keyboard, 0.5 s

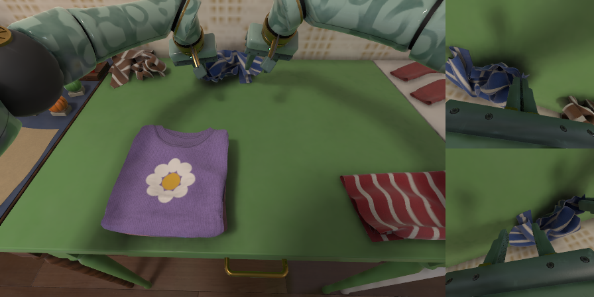R 95 288 534, -15 86 49, -99 -17 -1, 43. L -61 317 559, 10 86 50, -99 13 -1, 2. Base. Head 0 50. Camera 1159, 0 77 64, 100 0 0

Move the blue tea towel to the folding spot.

R> a9 f13 w10 q1 l4 L> a44 r19 s14 k1 q1 l7 x2
